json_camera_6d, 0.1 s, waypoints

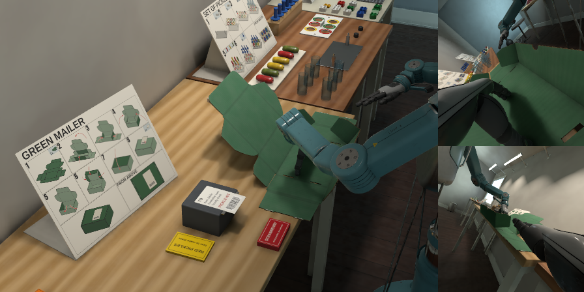R 546 -96 2046, -32 94 7, -81 -24 -54, 28, tips 55 104 74, 27 144 97, 4 151 105. L 254 47 1815, 1 82 58, -40 53 -75, 96, tips 15 8 122, 22 -106 124, 4 -105 125. Base. Camera 1912, 0 -83 -55
{"right": {"position": [0.546, -0.096, 2.046], "rotation": [0.492, 0.228, -0.840, -0.809, -0.237, -0.538], "gripper": 0.028, "thumb": [0.055, 0.104, 0.074], "index": [0.027, 0.144, 0.097], "middle": [0.004, 0.151, 0.105]}, "left": {"position": [0.254, 0.047, 1.815], "rotation": [0.916, 0.225, -0.331, -0.400, 0.530, -0.748], "gripper": 0.096, "thumb": [0.015, 0.008, 0.122], "index": [0.022, -0.106, 0.124], "middle": [0.004, -0.105, 0.125]}, "base": [0.000, 0.000, 0.000]}

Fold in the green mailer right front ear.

{"right": {"position": [0.544, -0.097, 2.072], "rotation": [0.476, 0.483, -0.735, -0.660, -0.357, -0.661], "gripper": 0.029, "thumb": [0.055, 0.104, 0.074], "index": [0.027, 0.144, 0.096], "middle": [0.004, 0.153, 0.102]}, "left": {"position": [0.255, 0.056, 1.816], "rotation": [0.918, 0.218, -0.331, -0.396, 0.507, -0.766], "gripper": 0.095, "thumb": [0.016, 0.008, 0.122], "index": [0.022, -0.106, 0.124], "middle": [0.005, -0.101, 0.126]}, "base": [0.000, 0.000, 0.000]}
